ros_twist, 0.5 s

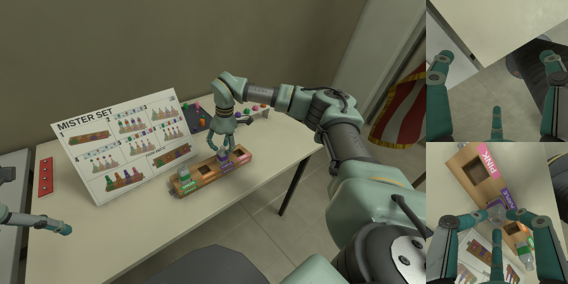R 533 -353 112, 0 0 -100, -54 84 0, 35, tips 0 -26 146, 22 13 146, -22 13 146. L 399 199 210, 0 0 -100, 0 -100 0, 142, tips 0 82 147, 71 -41 147, -71 -41 147. Base. Camera 99 -45 582, 66 -40 -64, -52 -86 0

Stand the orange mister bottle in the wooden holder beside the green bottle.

right_twist: {linear: {x: 0.000, y: 0.000, z: 0.151}, angular: {x: 0.00, y: 0.00, z: 0.00}}
right_gripper: {position: 0.035}
right_thumb: {thumb_x: 0.000, thumb_y: 0.000, thumb_z: 0.000}
right_index: {index_x: 0.000, index_y: 0.000, index_z: 0.000}
right_middle: {middle_x: 0.000, middle_y: 0.000, middle_z: 0.000}
left_twist: {linear: {x: 0.000, y: 0.000, z: 0.000}, angular: {x: 0.00, y: 0.00, z: 0.00}}
left_gripper: {position: 0.142}
left_thumb: {thumb_x: 0.000, thumb_y: 0.000, thumb_z: 0.000}
left_index: {index_x: 0.000, index_y: 0.000, index_z: 0.000}
left_middle: {middle_x: 0.000, middle_y: 0.000, middle_z: 0.000}
cmd_vel: {linear: {x: 0.000, y: 0.000}, angular: {z: 0.000}}
